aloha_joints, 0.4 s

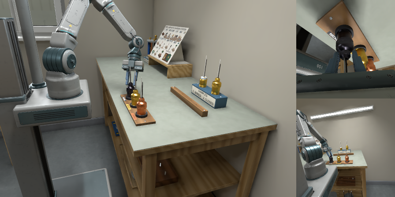R joints -58 34 -50 125 3 52 -54, 390 19 100, -25 -43 -87, 86 -51 0, 30. Torso joints 551. Base. Camera 155 -950 432, 30 87 -39, 95 -32 2
[-1.007, 0.585, -0.871, 2.180, 0.054, 0.908, -0.934, 0.28, 0.551, 0.000, 0.000, 0.000]

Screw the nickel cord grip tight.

[-1.135, 0.499, -0.879, 2.329, -0.196, 0.647, -1.109, 0.12, 0.551, 0.000, 0.000, 0.000]
